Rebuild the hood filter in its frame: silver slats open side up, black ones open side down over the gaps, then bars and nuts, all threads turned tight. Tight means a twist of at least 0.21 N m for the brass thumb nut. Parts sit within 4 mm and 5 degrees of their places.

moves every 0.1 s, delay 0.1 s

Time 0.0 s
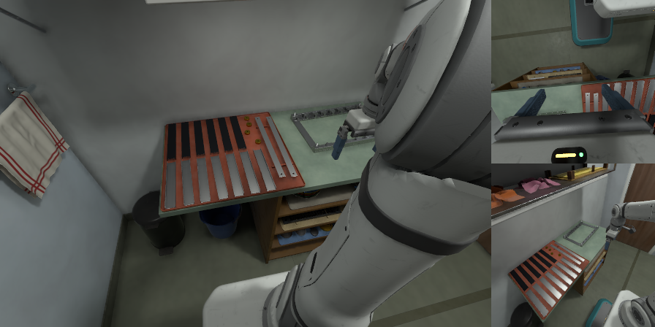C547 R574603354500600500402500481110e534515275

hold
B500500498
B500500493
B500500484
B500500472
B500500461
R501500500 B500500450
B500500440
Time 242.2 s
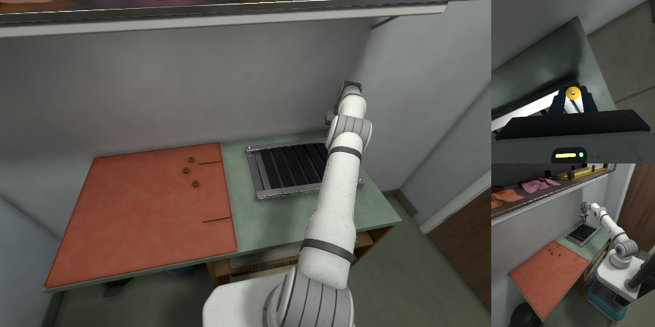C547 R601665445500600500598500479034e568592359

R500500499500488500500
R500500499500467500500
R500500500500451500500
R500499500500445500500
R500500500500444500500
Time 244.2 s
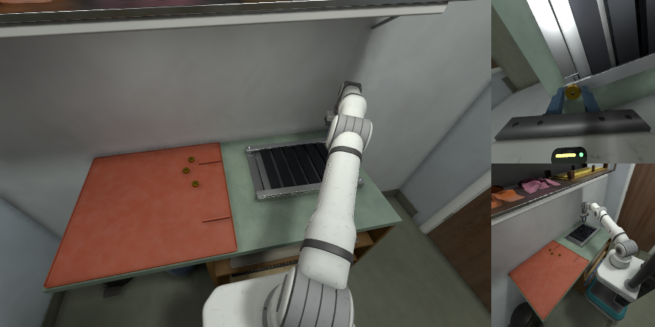C547 R601665445499600501400499503034e568591359

R500500500500455500500
R500500500500476500500
R500500500
hold
R500500500500500500466
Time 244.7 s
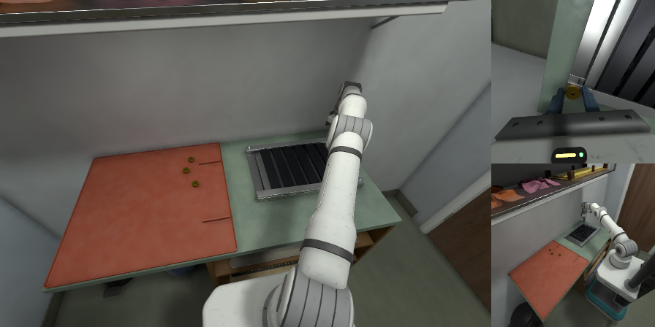C547 R601665445499600500416499445034e568591359

hold
hold
hold
hold
hold
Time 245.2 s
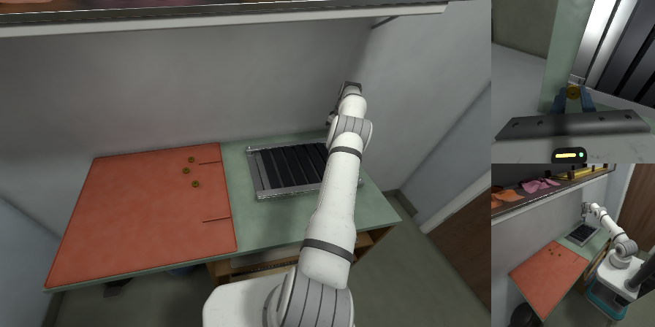C547 R601665445499600500416500445025e568591359

R500499499500511500500
R500499499500529500500
R500499499500543500500
R500499499500549500500
R500499499500550500500
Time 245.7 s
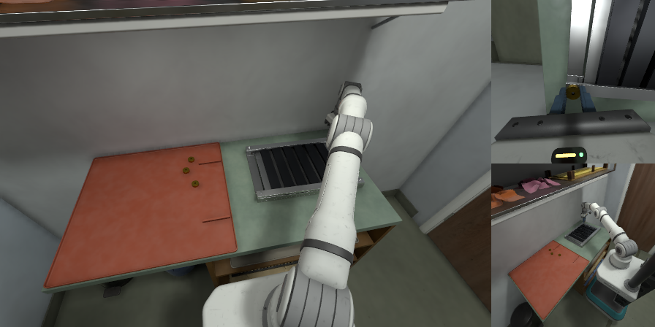C547 R601665445499600501403500475025e568591359

R500500499500551500500
R500499499500551500500
R499499499500550500500
R499499499500550500500
R499499499500551500500
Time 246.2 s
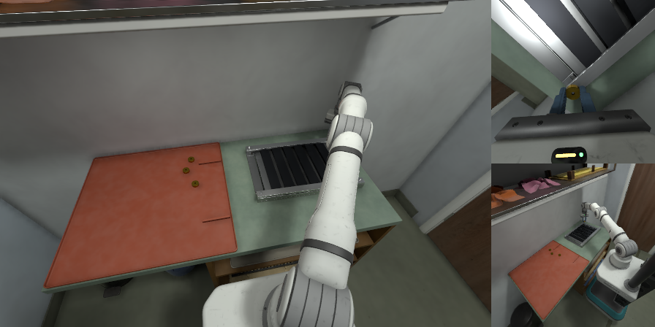C547 R601666445500600501418499557025e568591359

R499499499500541500500
R499499500500523500500
hold
hold
hold
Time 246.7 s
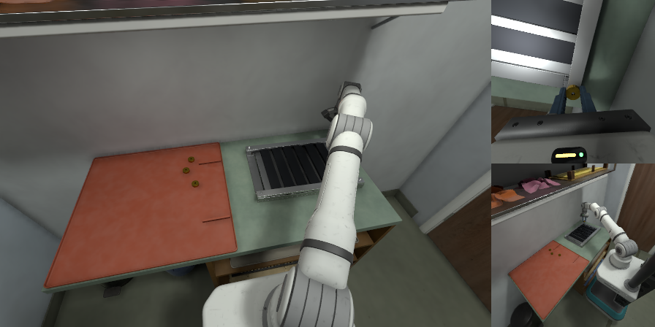C547 R601666445500600501457500590025e567591359

R500499500500502500511
hold
hold
hold
R500496500
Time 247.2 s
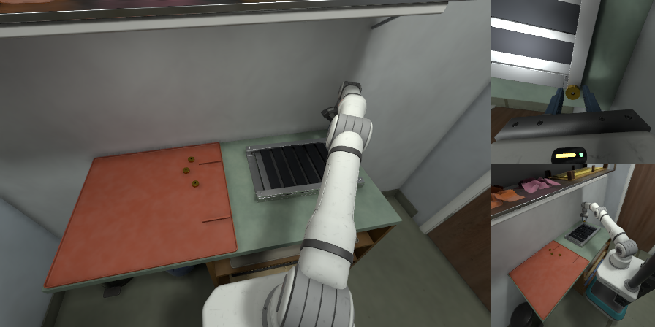C547 R601665445500600501458500591036e568591359

R499488500
R489482498500499500500
R471482494500497500500
R454487491500494500500
R445491489500491500500
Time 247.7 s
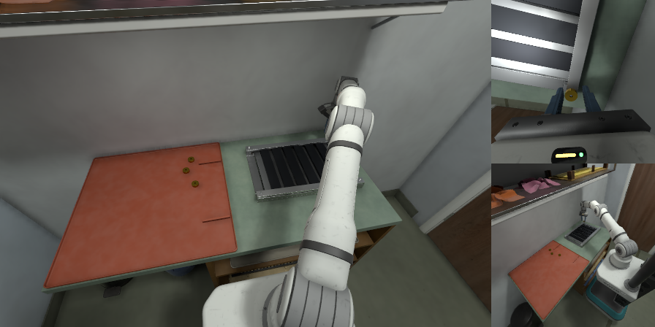C547 R591659443500600501455500589036e562578357

R442496489500489500500
R441498489499487501500
R441499489499486501500
R441499490500485500500
R441499490500485500500
